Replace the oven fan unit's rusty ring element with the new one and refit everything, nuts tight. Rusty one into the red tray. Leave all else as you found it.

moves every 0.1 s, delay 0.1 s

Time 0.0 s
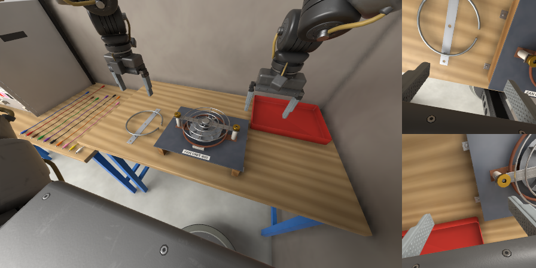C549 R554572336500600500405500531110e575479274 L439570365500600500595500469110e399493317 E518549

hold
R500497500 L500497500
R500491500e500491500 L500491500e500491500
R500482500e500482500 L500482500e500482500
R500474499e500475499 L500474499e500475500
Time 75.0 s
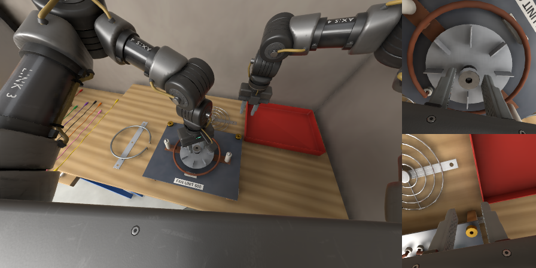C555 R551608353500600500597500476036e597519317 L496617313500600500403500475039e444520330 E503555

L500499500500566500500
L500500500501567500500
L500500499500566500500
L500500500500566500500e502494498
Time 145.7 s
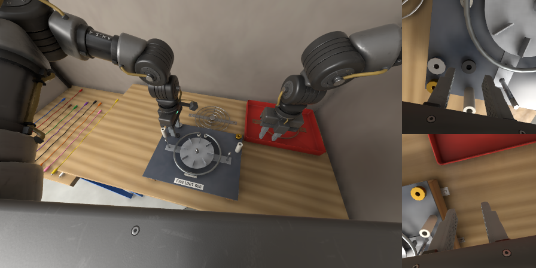C555 R564608320500600500597500477036e616511303 L473616335500600500477500403041e418522329 E503555

L500513500
L500520500e503511504
L500521500
L500517501
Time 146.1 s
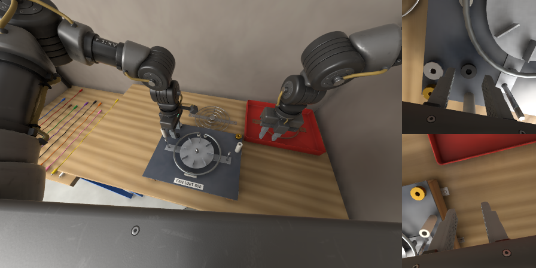C555 R564608320500600500597500477036e616511303 L473622335500600500477500403041e419524330 E503555

L500511500
L499506500
L499502499500500500479
hold
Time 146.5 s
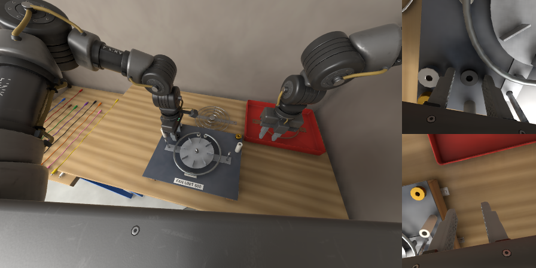C555 R564608320500600500597500477036e616511303 L473626335500600500477500403041e419528331 E503555

hold
L500500500
hold
hold
L500490500500500500494
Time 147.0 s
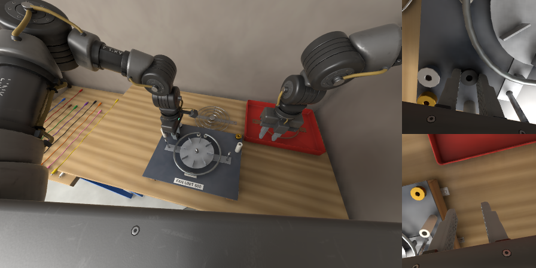C555 R564608320500600500597500477036e616511303 L473626335500600500477500403025e419528331 E503555

L500478500
L502463499
L504457495
L512464487
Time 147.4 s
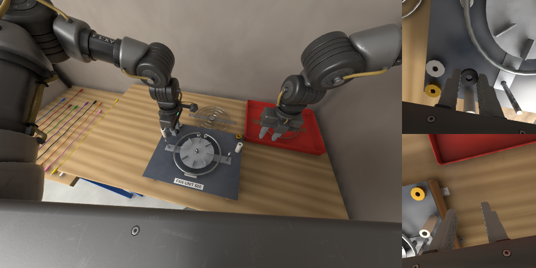C555 R564608320500600500597500477036e616511303 L473616335500600500477500403025e418523329 E503555

L522478478e519480496
L532493469
L538502464
L539506462
